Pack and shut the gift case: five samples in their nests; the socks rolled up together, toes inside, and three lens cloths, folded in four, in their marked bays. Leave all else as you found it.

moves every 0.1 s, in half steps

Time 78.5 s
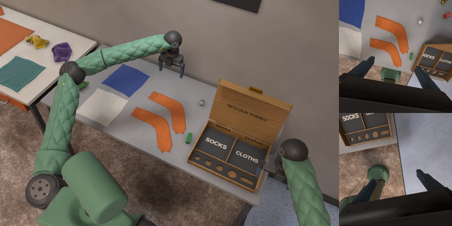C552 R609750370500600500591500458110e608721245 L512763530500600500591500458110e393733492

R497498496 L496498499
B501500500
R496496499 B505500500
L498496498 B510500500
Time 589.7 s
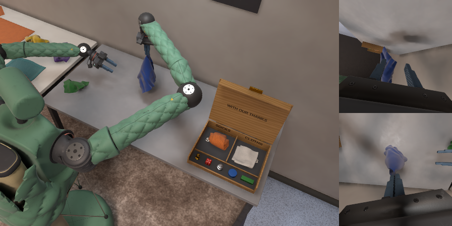C552 R478769577500600500401500515002e530734463 L423814593586545474529500596050e253777579

R499498496500462500500 L507488496496500491500
R500498498500462500500 L507486496498500490500
R500496498500462500500 L507488494498500492500
R499496496502462500500e495506513 L507486494498502492500
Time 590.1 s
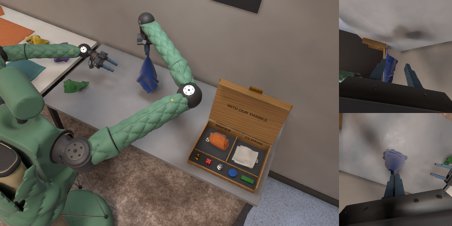C552 R478769577500600499401500484002e530735464 L425812593588538473529500596050e253781578

R501496496502462500500 L507488494496500491500e513528501
R499496496500462500500 L507488494498500490500
R500498498500460500500 L509486496498500492500
R500498498500460500500 L507490496498500492500
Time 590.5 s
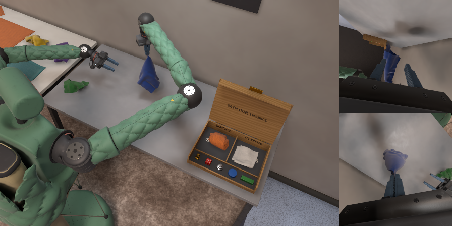C552 R478769577500600500410500457002e530736464 L427810592590533472529500596050e254785578

R502498498500462500500 L509488494496500493500
R500496498500462500500 L507486494498502492500
R499496496500460500500 L509486494498502492500
R499498496500460500500 L509488494498500490500
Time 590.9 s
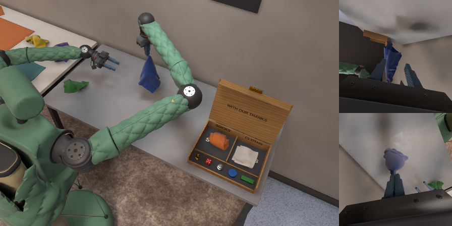C552 R478769577500600500423500436002e530737464 L428809592592528471530500595050e255789578

R500498498500462500500 L509488494498500490500
R500498498500462500500 L509488494498500492500
R500496498500462500500 L509488494496500493500
R499496496500464500500e495508513 L509488494496500493500
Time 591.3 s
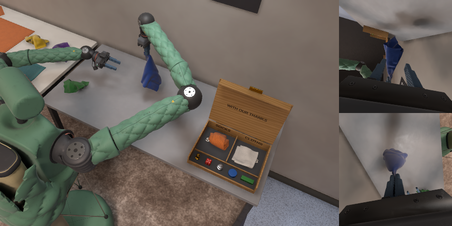C552 R478769577500600500447500415002e530739465 L430807591593521470530501595050e256794577

R499496496500468500500 L507490494498500492500
R500496498500474500500 L505490497499500494500
R500498498500482502500 L504494497499500496500
hold
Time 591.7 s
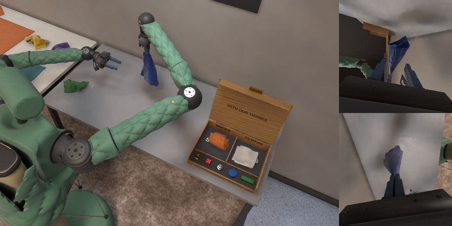C552 R478769577500600500461500408002e530740465 L431806591594517470530500595050e257797577

R499498496500498500500
hold
hold
hold
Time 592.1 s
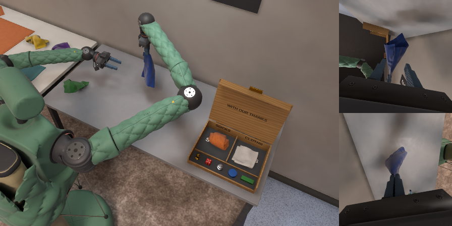C552 R478769577500600500462500408002e530740465 L431805591594517470530500595050e257798577

hold
hold
hold
hold
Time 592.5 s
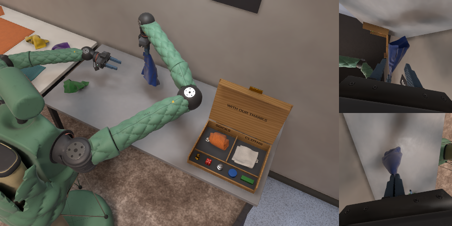C552 R478769577500600500462500408002e530740465 L431805591594517470530500595050e257798577

L499496496
hold
hold
hold
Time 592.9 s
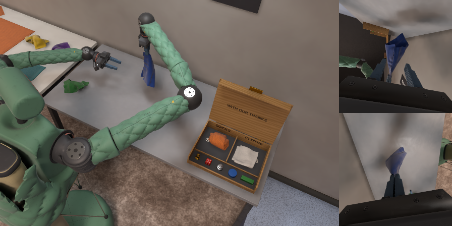C552 R478769577500600500462500408002e530740465 L431805591594517470530500595050e257797577

hold
hold
hold
hold
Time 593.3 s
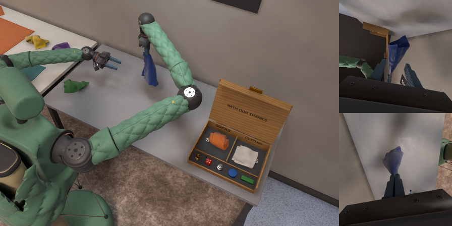C552 R478769577500600500462500408002e530740465 L431805591594517470530500595050e257797577

hold
hold
hold
hold
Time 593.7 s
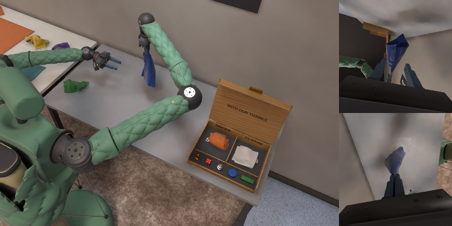C552 R478769577500600500462500408002e530740465 L431805591594517470530500595050e257797577

hold
hold
hold
hold
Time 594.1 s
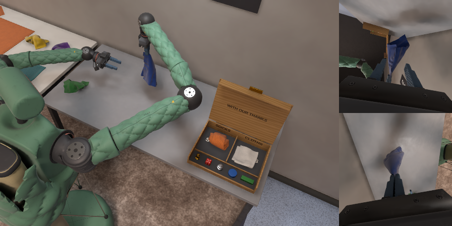C552 R478769577500600500462500408002e530740465 L431805591594517470530500595050e257797577

hold
hold
hold
hold
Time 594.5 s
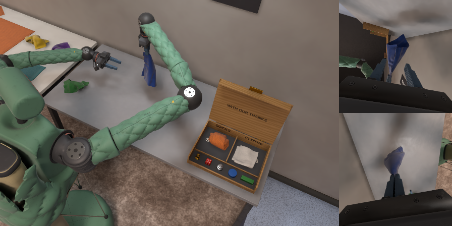C552 R478769577500600500462500408002e530740465 L431805591594517470530500595050e257797577

hold
hold
hold
hold
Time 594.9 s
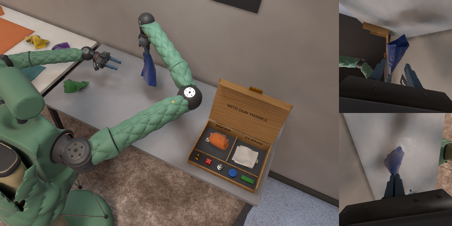C552 R478769577500600500462500408002e530740465 L431805591594517470530500595050e257797577

hold
hold
hold
hold
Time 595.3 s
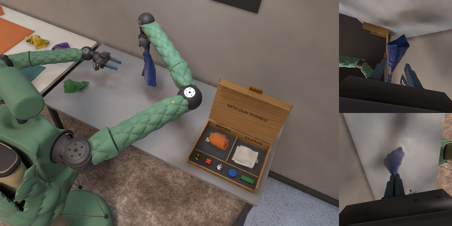C552 R478769577500600500462500408002e530740465 L431805591594517470530500595050e257797577

hold
hold
hold
hold
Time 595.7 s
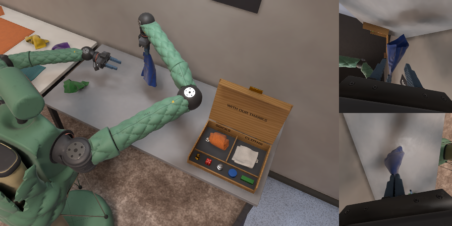C552 R478769577500600500462500408002e530740465 L431805591594517470530500595050e257797577

hold
hold
hold
hold
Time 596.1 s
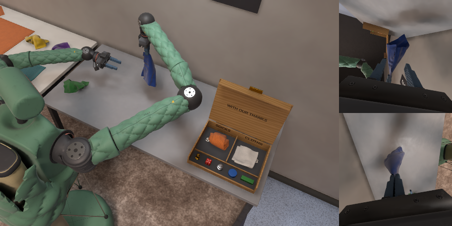C552 R478769577500600500462500408002e530740465 L431805591594517470530500595050e257797577

hold
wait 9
R500496498500504500500 L502498500500502500500
R500496498500512500500 L507498503500502500497
R500498498500520500500 L513498505500502498500
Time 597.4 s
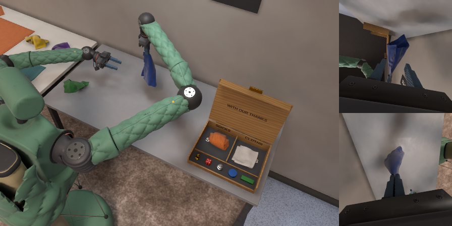C552 R478769577500600500458500409002e530739465 L432806591594517469531500595049e258798577

R500498498500526500500 L518500507500502498495
R500496498500530500500 L520502506500502498500
R499496496502532500500e494496509 L520500506500504498500
R499496496502532500500 L520500508
